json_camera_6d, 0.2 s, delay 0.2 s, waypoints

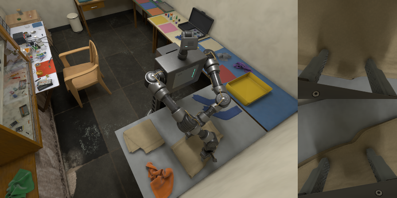R 473 492 1192, 13 73 67, -87 41 -29, 66. L 371 340 1294, 4 62 78, -87 41 -28, 66. Base. Camera 2038, 1 -56 -83
{"right": {"position": [0.473, 0.492, 1.192], "rotation": [0.486, 0.546, -0.682, -0.865, 0.412, -0.286], "gripper": 0.066}, "left": {"position": [0.371, 0.340, 1.294], "rotation": [0.495, 0.669, -0.554, -0.868, 0.408, -0.284], "gripper": 0.066}, "base": [0.000, 0.000, 0.000]}

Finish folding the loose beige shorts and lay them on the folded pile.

{"right": {"position": [0.473, 0.494, 1.196], "rotation": [0.495, 0.539, -0.681, -0.860, 0.414, -0.298], "gripper": 0.066}, "left": {"position": [0.371, 0.343, 1.299], "rotation": [0.495, 0.669, -0.555, -0.868, 0.408, -0.283], "gripper": 0.066}, "base": [0.000, 0.000, 0.000]}
